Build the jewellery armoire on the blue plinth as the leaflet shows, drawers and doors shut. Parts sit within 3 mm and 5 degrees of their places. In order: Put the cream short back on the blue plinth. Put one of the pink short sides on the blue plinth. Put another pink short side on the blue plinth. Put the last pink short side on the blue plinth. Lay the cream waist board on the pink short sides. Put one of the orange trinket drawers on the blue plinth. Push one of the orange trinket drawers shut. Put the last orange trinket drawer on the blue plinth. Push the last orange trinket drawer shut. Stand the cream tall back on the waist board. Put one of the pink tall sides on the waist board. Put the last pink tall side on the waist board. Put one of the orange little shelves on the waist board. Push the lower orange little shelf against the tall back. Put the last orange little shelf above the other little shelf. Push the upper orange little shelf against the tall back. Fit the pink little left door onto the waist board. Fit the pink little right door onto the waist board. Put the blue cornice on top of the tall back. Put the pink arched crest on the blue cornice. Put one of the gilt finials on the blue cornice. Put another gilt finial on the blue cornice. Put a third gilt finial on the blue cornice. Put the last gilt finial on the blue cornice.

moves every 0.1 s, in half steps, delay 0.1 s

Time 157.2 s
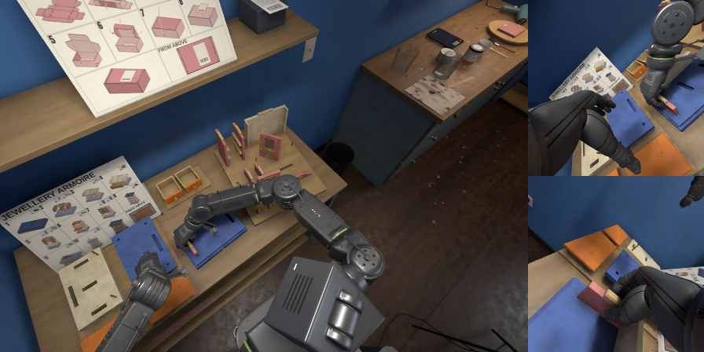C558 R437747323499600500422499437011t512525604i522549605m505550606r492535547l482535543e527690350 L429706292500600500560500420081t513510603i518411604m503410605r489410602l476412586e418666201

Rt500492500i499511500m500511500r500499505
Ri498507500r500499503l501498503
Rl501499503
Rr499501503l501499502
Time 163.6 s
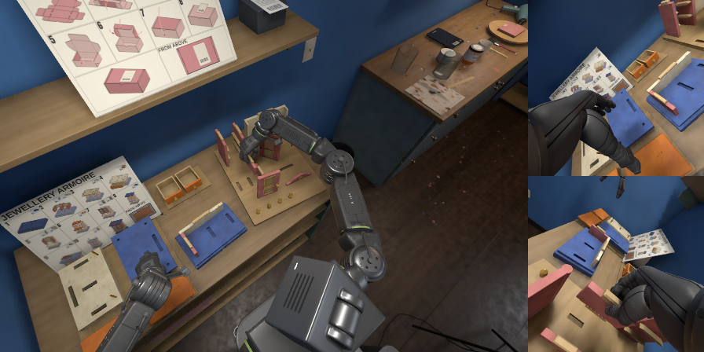C558 R493715402500600500412500452006t513529604i521547605m505547605r492534548l482534543e566677366 L430706292500600500560500420081t513510603i518411604m503410605r489410602l476412586e418666201

R506410421500496500500e550438492
R507458389500494500500e571466495
R509504365498494499500e576488498
R510530355498494499500e572502498
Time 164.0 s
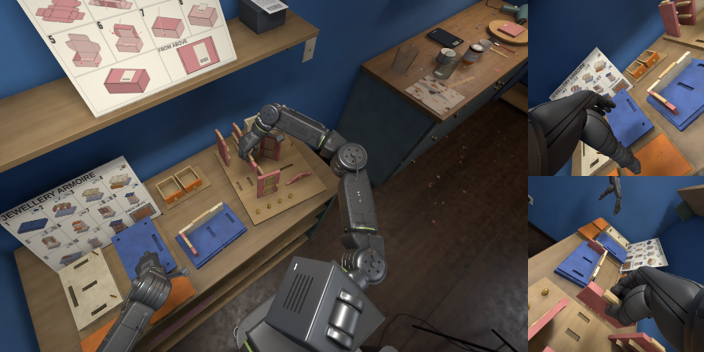C558 R493701391500600501413501450006t513529604i521547605m505547605r492534548l482534543e572665365 L430706292500600500560500420081t513510603i518411604m503410605r489410602l476412586e418666201

R509544352498492499500e561512497
R507552351498492499500
R500556352497492501500
R489560356499490502500
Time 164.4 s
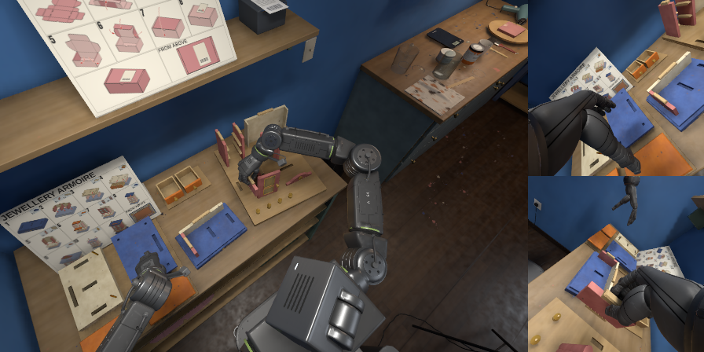C558 R494708369501600501415502447006t513529604i521547605m505547605r492534548l482534543e583666364 L430706292500600500560500420081t513510603i518411604m503410605r489410602l476412586e418666201

R469566367499490502500
R448572379500488500500e441514508
R422576402498488499500e406514507
R401578423498488499500e384520504
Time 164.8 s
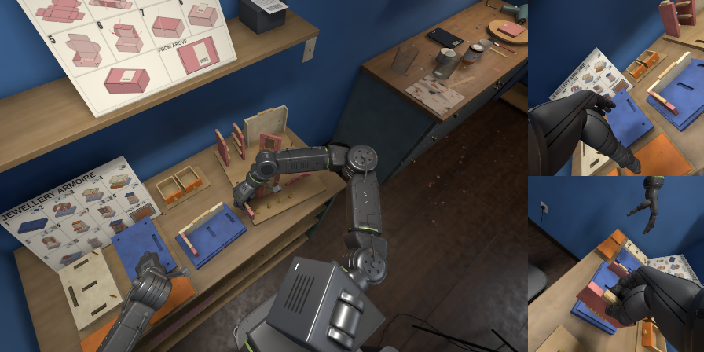C558 R489718349501600502418502443006t513529604i521547605m505547605r492534548l482534543e581668365 L430706292500600500560500420081t513510603i518411604m503410605r489410602l476412586e418666201

R383578448499490502500e367530496
R374576464499490502500
R373572474501490503500
R381568480501490503500
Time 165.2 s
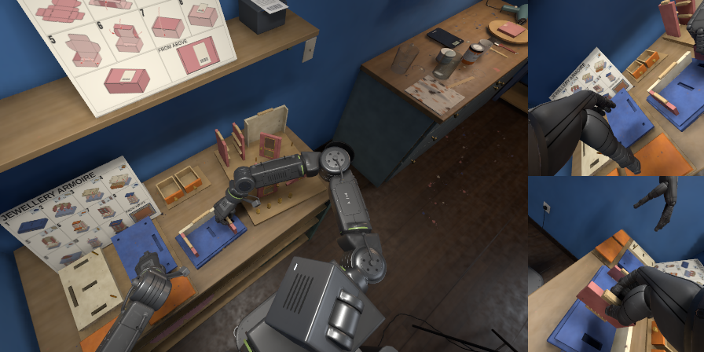C558 R471730341502600501421502438006t513529604i521547605m505547605r492534548l482534543e562671365 L429706292500600500560500420081t513510603i518411604m503410605r489410602l476412586e418666201

R407562486
R436556490501496503500i495481490r500501499l500501499
R466540493
hold
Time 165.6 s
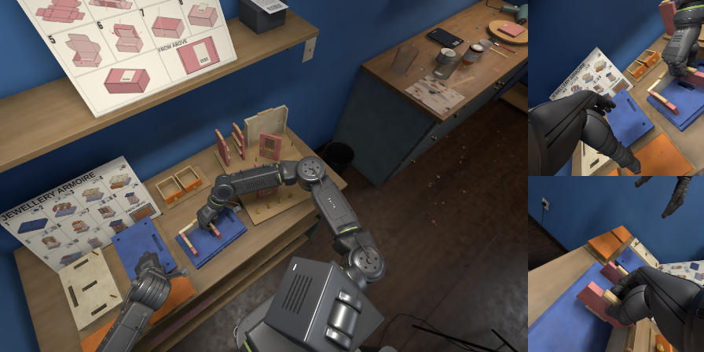C558 R457739339502600501424502435006t513529604i521547605m505547605r492535547l482535543e546679361 L429706292500600500560500420081t513510603i518411604m503410605r489410602l476412586e418666201

hold
R500502500
hold
hold
hold
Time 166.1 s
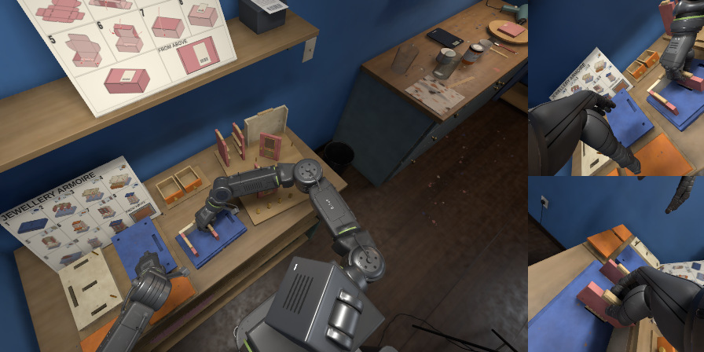C558 R455741339501600501424502435006t513529604i520547605m505547605r492535547l482535542e543681360 L430706292500600500560500420081t513510603i518411604m503410605r489410602l476412586e418666201

R502502501499500502500
R499504502
R499508502499502502500
R500510500
R503510499
